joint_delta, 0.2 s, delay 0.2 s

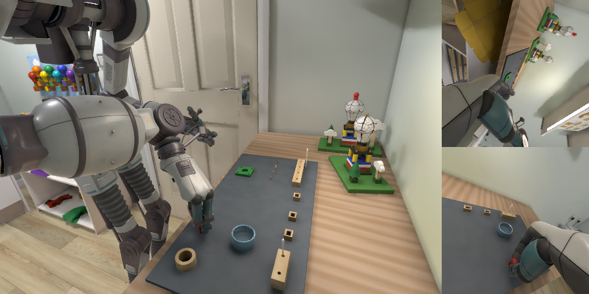R joints 44 60 -78 128 13 -98 118, 450 -295 37, 3 -3 -100, 68 -73 4, 4, tips 21 40 153, 24 74 155, 9 55 79. L joints -33 19 0 119 128 -44 40, 319 127 146, 30 -72 62, -69 29 66, 119, tips 21 14 152, 30 -130 154, 6 -130 154. Torso joints 564. Base. Camera 632 -689 415, -26 88 -40, 96 25 -7

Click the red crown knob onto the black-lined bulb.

R542463533503541457453496t500506499i501495499m500500500 L501500500499500500501500t500500500 B500500500
